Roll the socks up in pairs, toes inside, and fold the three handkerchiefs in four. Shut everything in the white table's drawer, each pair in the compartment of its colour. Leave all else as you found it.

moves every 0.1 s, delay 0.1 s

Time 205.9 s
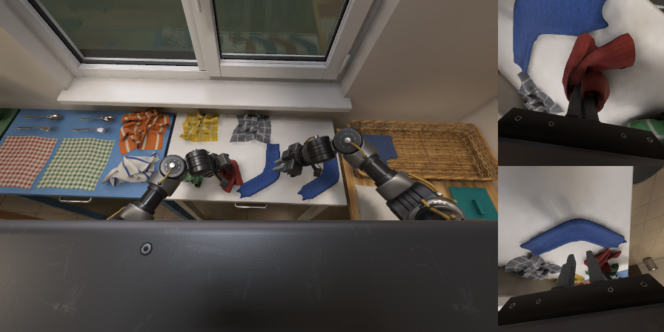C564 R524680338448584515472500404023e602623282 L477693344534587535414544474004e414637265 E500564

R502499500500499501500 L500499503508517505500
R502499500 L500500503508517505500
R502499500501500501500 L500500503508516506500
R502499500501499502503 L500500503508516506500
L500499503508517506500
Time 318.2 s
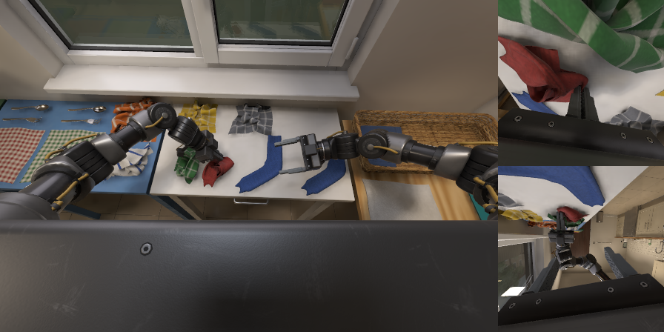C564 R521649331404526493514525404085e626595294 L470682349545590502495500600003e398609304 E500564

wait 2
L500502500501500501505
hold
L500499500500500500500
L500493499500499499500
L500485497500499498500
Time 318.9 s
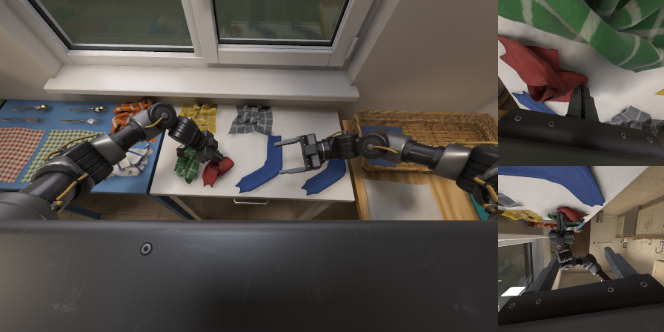C564 R521649331404526493514525404085e626595294 L470681349544590502494500600004e397609304 E500564

L501478495500500497500
L502475495501500496500
L502474495501500496500
L503475494500500494500
L505475493500500492500
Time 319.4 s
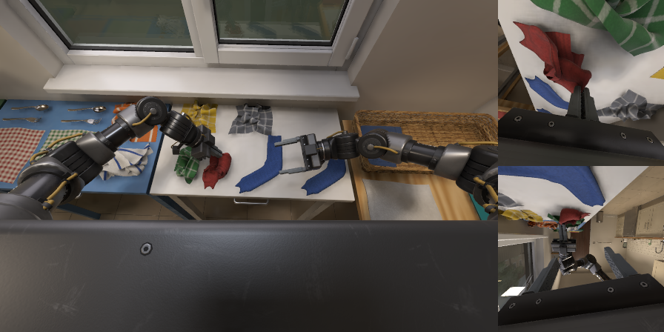C564 R521649331404526493514525404085e626595294 L471669346550587504493499600004e392607303 E500564

L506476493500499492500
L509476492500499492500
L510476492501499491500
L511476492501499491500
L510476493501498491500
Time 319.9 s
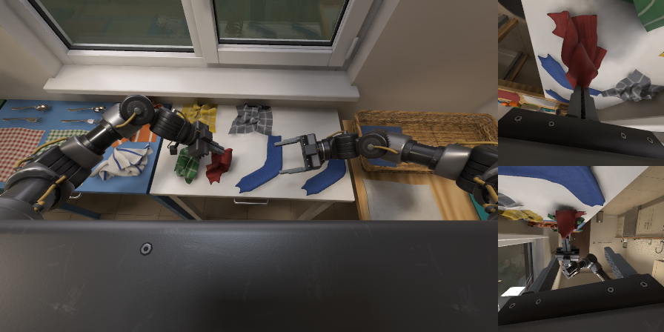C564 R521649331404526493514525404085e626595294 L475656342562578506491499600004e387606299 E500564

L510476493501498491500
L510476493501498491500
L511475494501498490500
L511475495501498490500
L511475495501498491500
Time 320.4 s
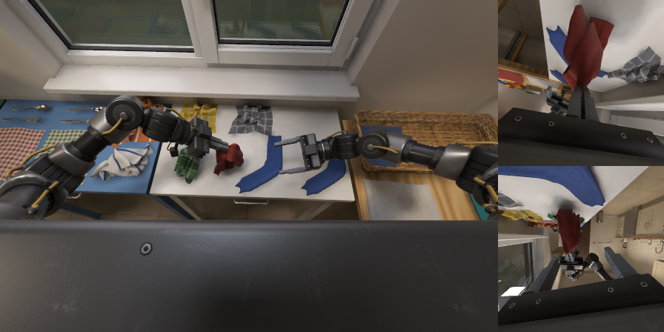C564 R521649331404526493514525404085e626595294 L480643339574567510488499599004e383608295 E500564

L509479495501499492500
L507484496501499493500
L505490498
L502496499
L501499500500500499500
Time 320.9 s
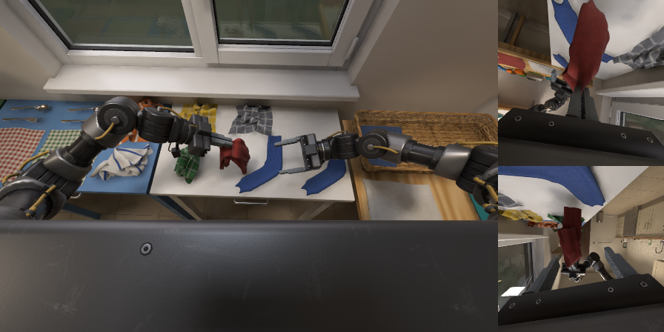C564 R521649331404526493514525404085e626595294 L484635337580558512485499599004e382609292 E500564

L500500500
hold
hold
hold
hold
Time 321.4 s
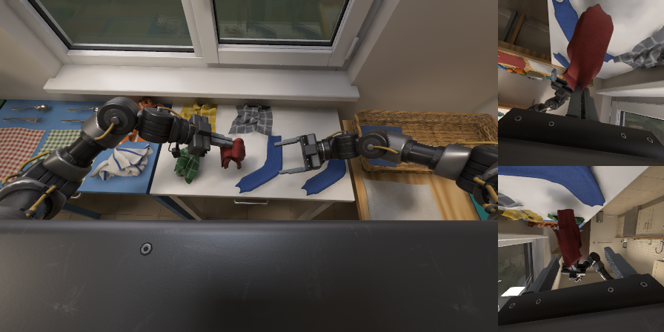C564 R521649331404526493514525404085e626595294 L484634337581558512485499599004e382609291 E500564

hold
hold
hold
hold
hold
